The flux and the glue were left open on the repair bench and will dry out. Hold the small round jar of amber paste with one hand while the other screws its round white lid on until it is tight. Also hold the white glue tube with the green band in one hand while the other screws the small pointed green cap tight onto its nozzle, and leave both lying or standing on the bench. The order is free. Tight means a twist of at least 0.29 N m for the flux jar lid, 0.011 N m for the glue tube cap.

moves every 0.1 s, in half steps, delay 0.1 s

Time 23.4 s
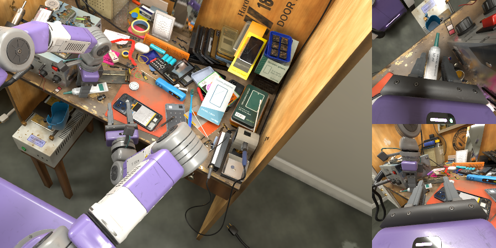C558 R484738401482500598598500518046e524670331 L451758425475597492468500595040e424662381

L514468507508472499500
L513476511514458499500
L513484511518448499500
L511488511520444499500
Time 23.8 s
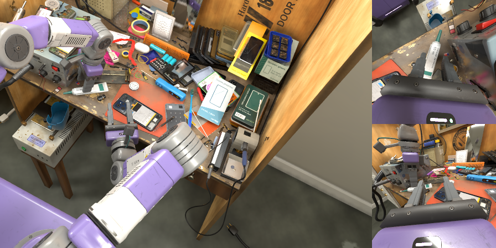C558 R484738401482500598598500518046e524670331 L453752426478597493450494586040e425658380

L513490511520444499500
L511490511520444499500
L511490511520442497500
L511490511520442497500
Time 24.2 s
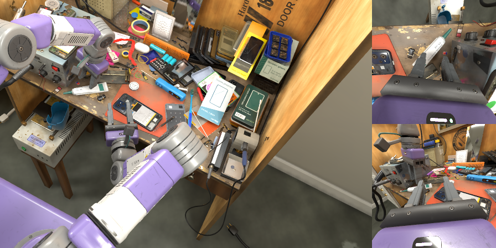C558 R484738401482500598598500518046e524670331 L456750429480598499420484557040e427655379

L511490511520442497500
L509490513520444499500
L505492516520444499500
L501494516520442499500
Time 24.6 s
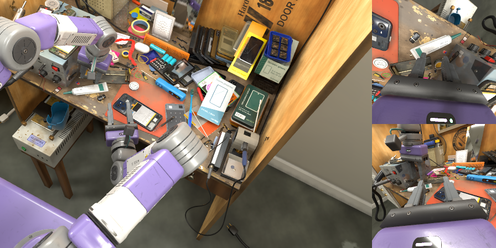C558 R484738401482500598598500518046e524670331 L458747431480598505403480516040e430653376

L497496518520442497500e508502497
L495498520520442497500e506504496
L492498522520442499500e510510495
L493498520520444499500
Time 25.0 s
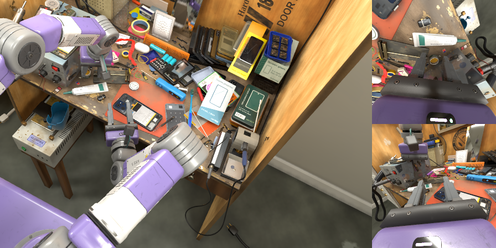C558 R484738401482500598598500518046e524670331 L458746435478597511406482472040e432653375

L493498518520444499500
L493498518520442499500
L493500520520444497500
L491506517520448497500
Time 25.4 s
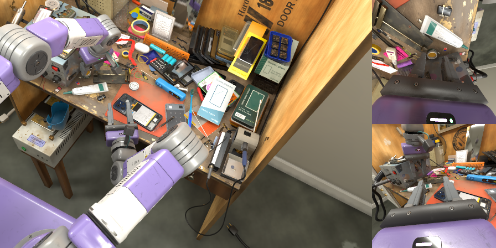C558 R484738401482500598598500518046e524670331 L456746439473595515426489434040e436657374

L491508513516456499500
L493512508512468501500
L496510506506482500500
L498506502502492500500
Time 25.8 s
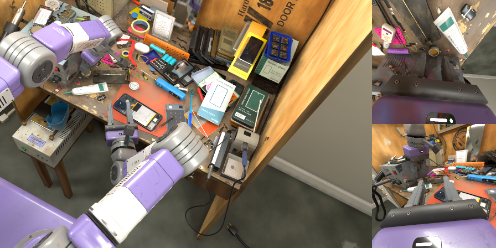C558 R484738401482500598598500518046e524670331 L454748442469593517451499413040e437662374

hold
hold
hold
L496512502500498498500
L492524505500494498500
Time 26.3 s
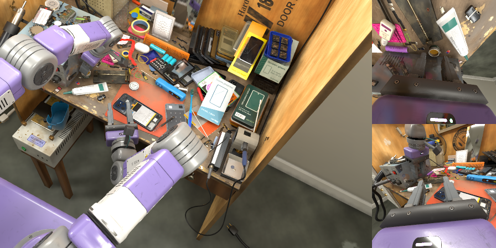C558 R484738401482500598598500518046e524670331 L454748442468593516454500411040e438663374

L487536507498490498500
L487536507498490498500
L492528503
L494516502
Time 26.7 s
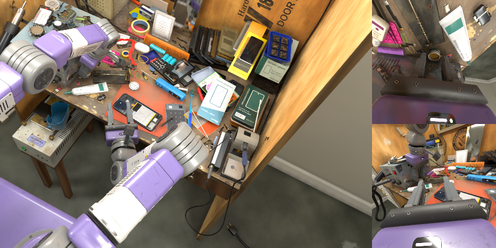C558 R484738401482500598598500518046e524670331 L452755443468594514460500409040e436671375

L498508502
hold
hold
L500498500500500500495
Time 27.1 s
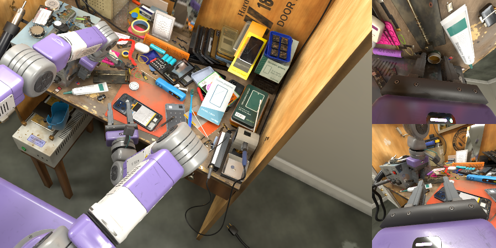C558 R484738401482500598598500518046e524670331 L451757444469594513460500408040e435673376

hold
hold
hold
hold
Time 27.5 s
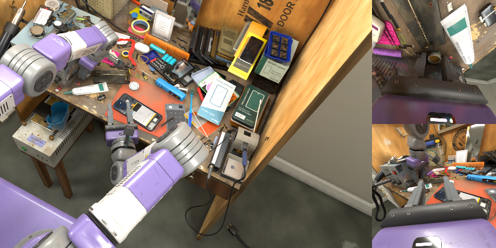C558 R484738401482500598598500518046e524670331 L451757444469594513460500408040e435673376

L500500500500500500495
hold
L500500500500500500495
hold
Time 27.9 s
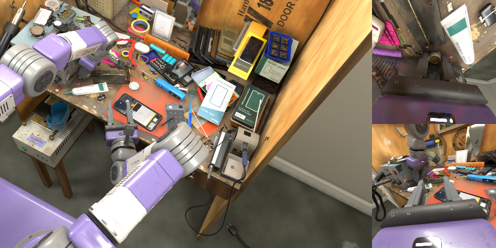C558 R484738401482500598598500518046e524670331 L451757444469594513460500408031e435673376

L500500500500500500495
hold
L502494500
L504486498
L510472495
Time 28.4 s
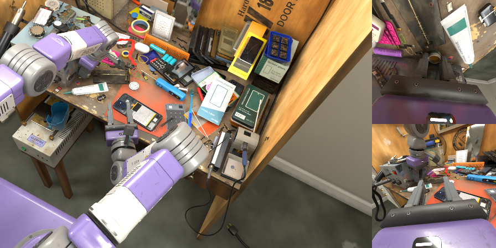C558 R484738401482500598598500518046e524670331 L451756444469594513460500408030e435673376

L517462489500498500500
L527450480500494500500
L534446468500490500500
L545442457500486500500
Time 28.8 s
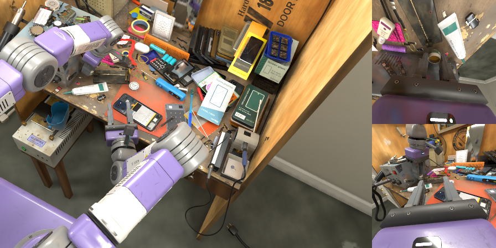C558 R484738401482500598598500518046e524670331 L456747441468594513463500407030e437666374

L552444448500482500500
L554454442500478500500
L555466438500476500500
L553480432498476500500
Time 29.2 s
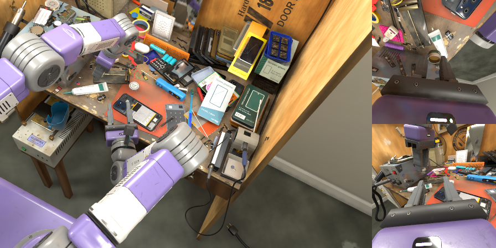C558 R484738401482500598598500518046e524670331 L466737429467594509476500403030e443656369

L553486428498476500500
L553490430500476500500
L551492437500476500500
L538494451500482500500
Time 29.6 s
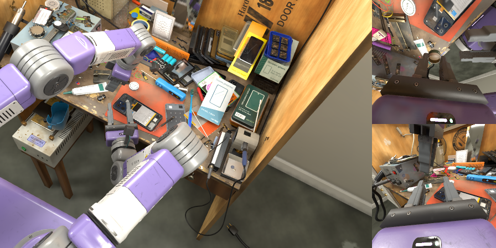C558 R484738401482500598598500518046e524670331 L478734414466594503493500400030e449653362

L524496468500488500500
L511498485
hold
hold
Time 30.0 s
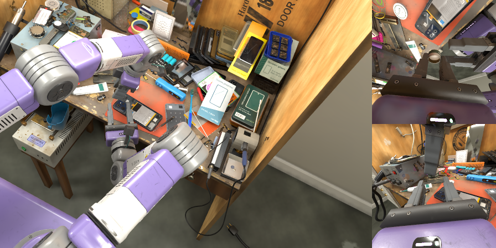C558 R484738401482500598598500518046e524670331 L482733409466594500501501400030e452653359

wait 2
R499500508 L500500500500500500492
R497500520
R494500534
R493500540
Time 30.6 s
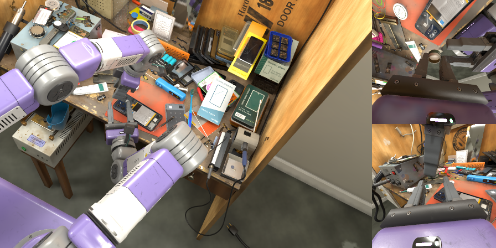C558 R484738403482500598598500518046e523670332 L482733409466594500501500400030e452653359

R495500538
R496498530
R497500520
R497500512500500500492
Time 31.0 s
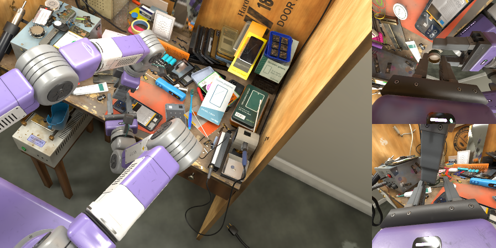C558 R483738411482500598598500518046e521671334 L482733409466594500501500400030e452653359

hold
R500500502
R500500500500500500492
hold
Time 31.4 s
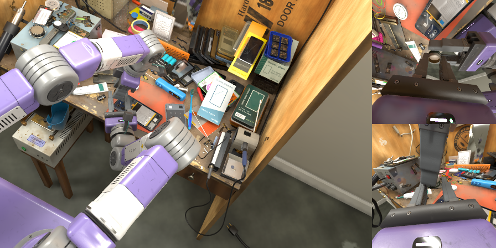C558 R483738412482500598598500518038e520671334 L482733409466594500501500400030e452653359

R500500500500500500492
hold
hold
L500500500500500500515
hold
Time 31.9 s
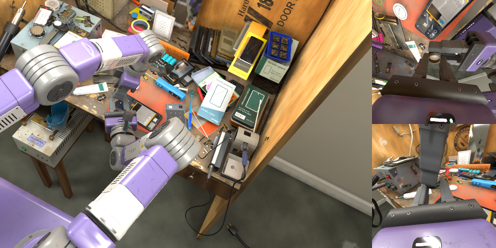C558 R482738412482500598598500518030e520671334 L482733409466594500501500400030e452653359

hold
hold
L500498500
L500492500
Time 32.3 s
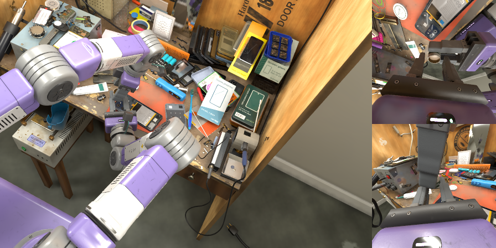C558 R482738412482500598598500518030e520671334 L482733409466594500501500400045e452653359

L500484504500500498500
L505480514501500490500
L510480529500498478500
L517490547501496464500
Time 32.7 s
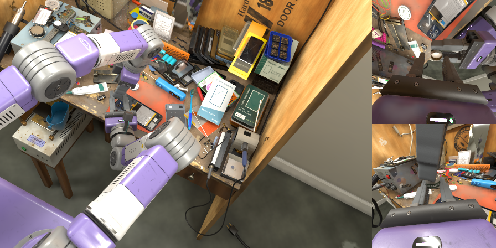C558 R483738412481500598598500519030e520671334 L483730411471596500501501400045e451651359

L522502562501496454500
L523516568502496448500
L521528568504496446500
L518546561504494446500
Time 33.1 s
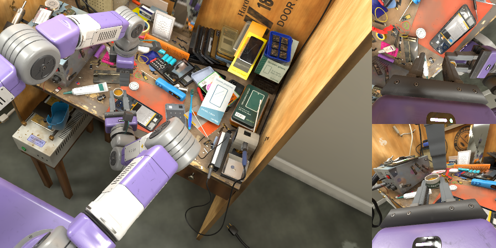C558 R483738412482500598598500518030e520671334 L488731423504600500504500400045e442648367

L514562553504496448500
L513570541503496458500
L514568529502498468500
L515554515501498480500
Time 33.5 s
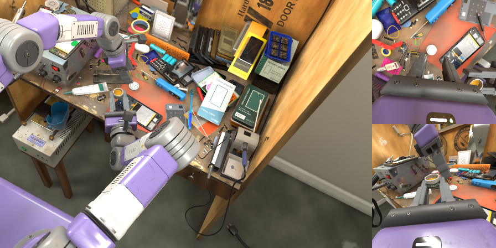C558 R482738412482500598598500518030e520671334 L491744434536593503508500400045e431654376

L510534507501500490500
L506516500
hold
hold
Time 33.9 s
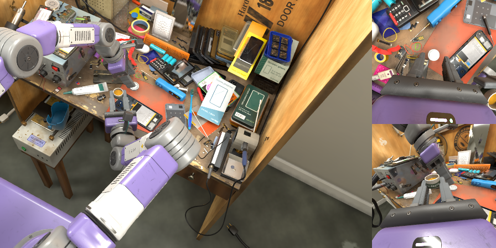C558 R482738412481500598598500519030e520671334 L492750435542591503508500400045e429662379

hold
L506510500
L512524501500500502500
L516534501
L518536501500500502500
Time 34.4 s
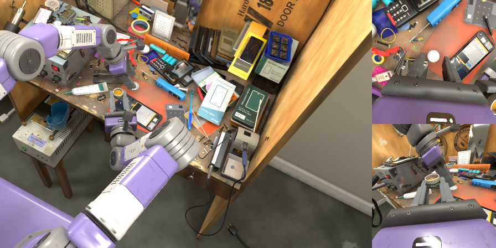C558 R482738412482500598598500518030e520671334 L493752435542591503508500400045e430666379

L512528501
L508516501
L504506502
hold
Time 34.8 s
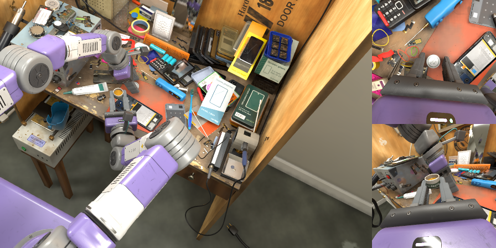C558 R482738412482500598598500518030e520671334 L496758435541591503508500400045e433675377

hold
L500498500500500500495
hold
hold
hold
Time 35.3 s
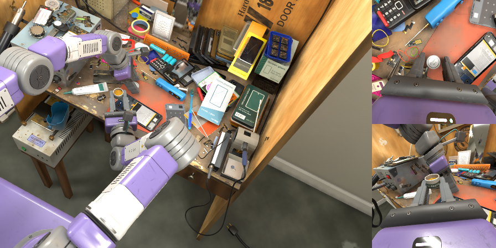C558 R482738412482500598598500518030e520671334 L496758435541591503508500400045e433675377

hold
L500500500500500500495
hold
L500500500500500500495
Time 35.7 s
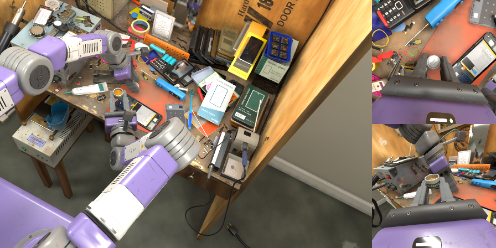C558 R482738412482500598598500518030e520671334 L496758435541591503508500400035e433675377

hold
L500500500500500500495
hold
L500494500
L498484500
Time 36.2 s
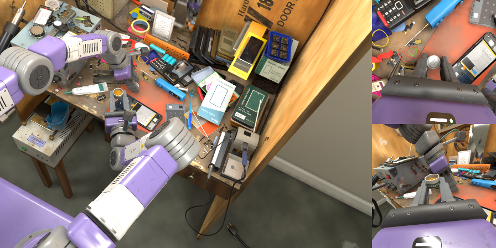C558 R482738412482500598598500518030e520671334 L496758435541591503508500400034e433675377

L498464498
L497448492
L495430486
L491418481
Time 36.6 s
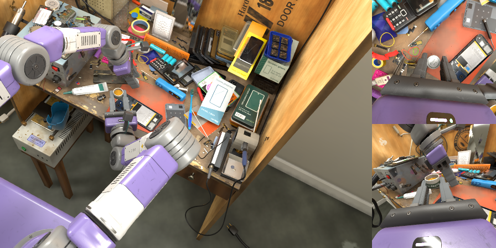C558 R482738412481500598598500519030e520671334 L496750434541591503508500400034e432667378

L490410477
L488412471e475408486
L483428459500500502500e471410480
L476448444
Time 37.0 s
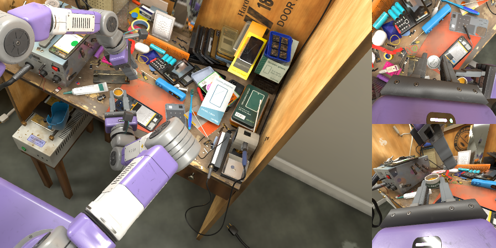C558 R482738412481500598598500519030e520671334 L494731429541591504508501400034e428646376

L471472430
L467490424
L473504434
L479510450
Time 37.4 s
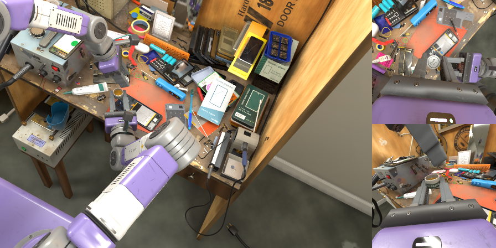C558 R482738412481500598598500519030e520671334 L487726414540591504508501400034e421629370

L488512471
L495510486500500500500
hold
hold
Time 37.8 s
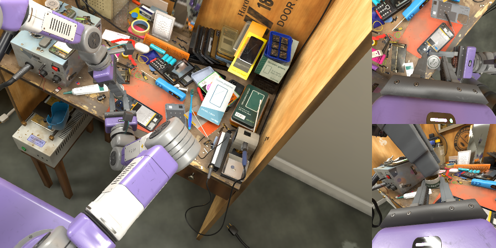C558 R482738412482500598598500518030e520671334 L485728409540591504508501400034e419625368

hold
L498504500500500500492
L498510500498500500500
L500512500
L500512500
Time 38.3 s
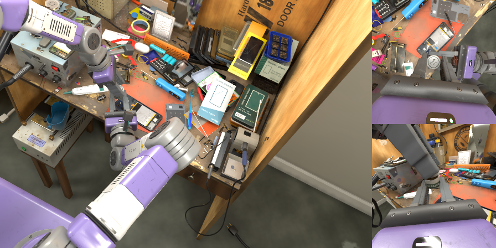C558 R482738412482500598598500518030e520671334 L485729409540591503508500400034e419626369

L500510498
L500508498500500500511
hold
R502500500500500500500
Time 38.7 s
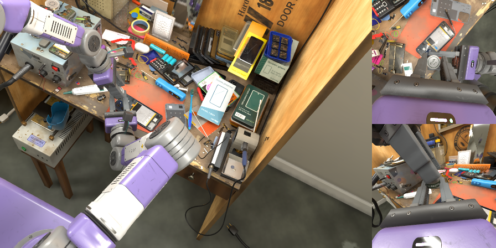C558 R482738412481500598598500519030e520671334 L485731409541591503508500400034e420627370

L500502500
L500502500
hold
L500500500500500502500
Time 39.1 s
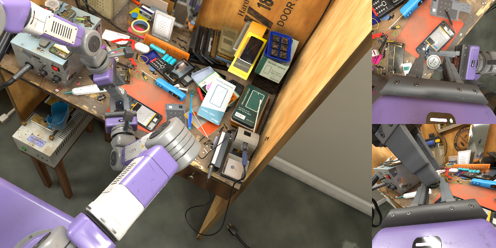C558 R483738412481500598598500519030e520671334 L485732409540591503508500400045e420628370

L498502500499500512500
L496504500498500526500
R500500500 L496504498497500538500
L496502500497500546500
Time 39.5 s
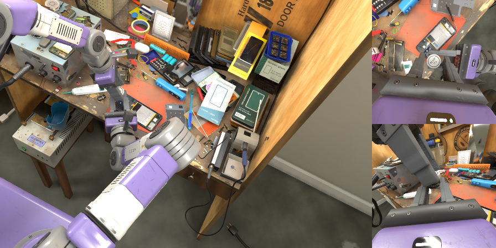C558 R483738412482500598598500518030e520671334 L484732409532595502508500400045e425628367

L494502500499500542500
L494502500500500534492
L496500500499500520500
hold
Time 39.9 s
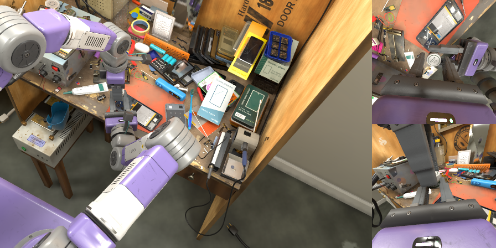C558 R483738412482500598598500518030e520671334 L483732408503600501508501400045e440633361

hold
L500502500502500500492
hold
L500500500500500500492
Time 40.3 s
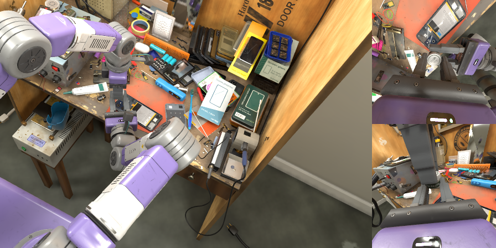C558 R483738412481500598598500519030e520671334 L483732409500600501508501400035e442634360

hold
L500500500500506500492
L500500500500546500500
L500502500500588500500
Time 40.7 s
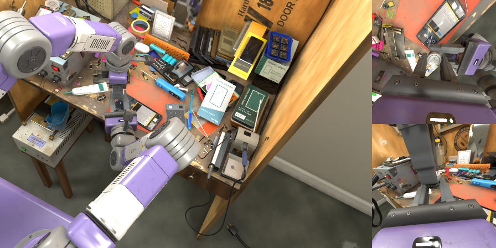C558 R483738412482500598598500518030e520671334 L483732409500600501506501400034e441634360

L500502500500610500500
L500502500500612500500
L500500500500614502500e472506524
L500500498500614502500
